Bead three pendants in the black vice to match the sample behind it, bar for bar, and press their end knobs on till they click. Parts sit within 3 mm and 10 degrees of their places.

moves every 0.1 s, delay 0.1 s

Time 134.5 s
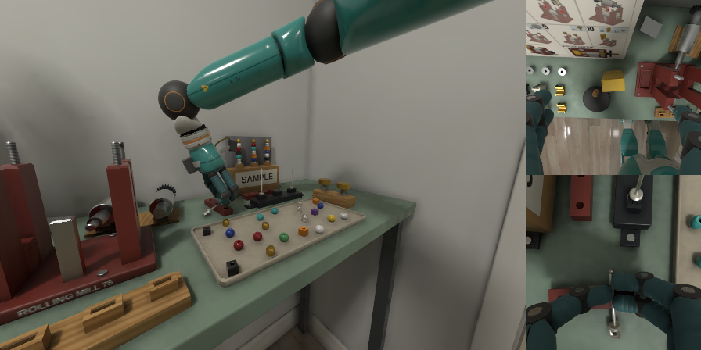C511 R478536352528593524565500424000t500491629i512506631m488506631e531453336 L395467282500600501583500555126t500575645i512426647m488426647e385426210 E466510

R500485500
R500483500
R500485500
hold
R500499499
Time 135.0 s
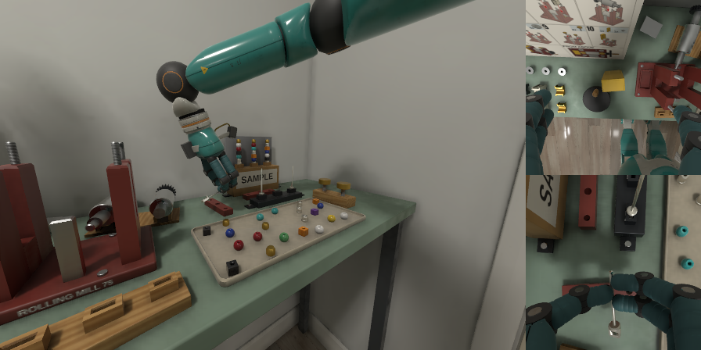C511 R478529352528593524565500424000t500491629i512506631m488506631e532450335 L395467282500600501583500555126t500575645i512426647m488426647e385426210 E466510

hold
R500500500
R501496500500499502500
R503489499500497506500
R505484499501495509500
R507483500502493511500
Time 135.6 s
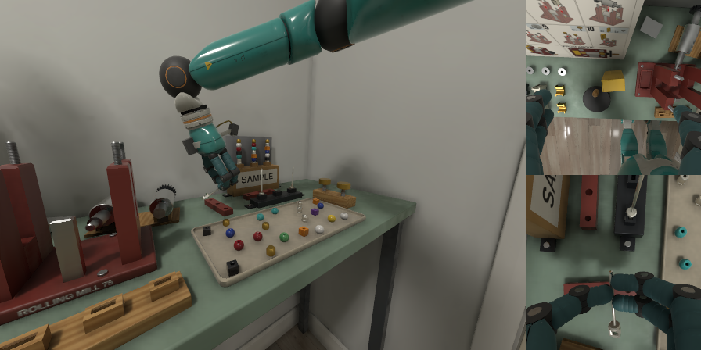C511 R478525352522594525567504426000t500491629i512506631m488506631e539447336 L395467282500600501584500555126t500575645i512426647m488426647e385426210 E466510

R507484500502493512500
R508484499501492513500e538491498
R509485499501492513500e539492496
R510485499502493513500
R510485498501493513500
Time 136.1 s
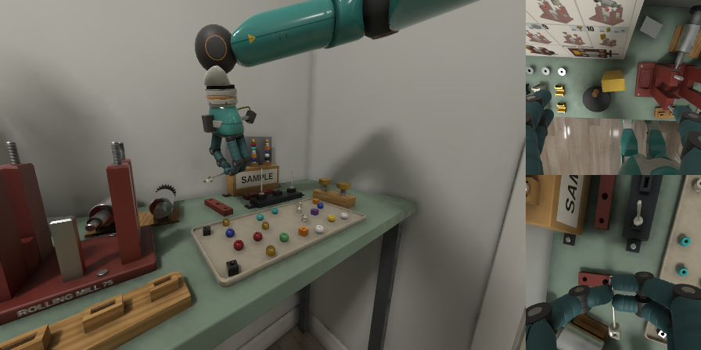C511 R483516351493595531574525438000t500491629i512506631m488506631e560443334 L395467282500600501583500555126t500575645i512426647m488426647e385427210 E466510

R510485499501492513500
R511486499502492513500t500502499m500497498
R512487499502493513500
R513488499501493513500
R513489499501492513500
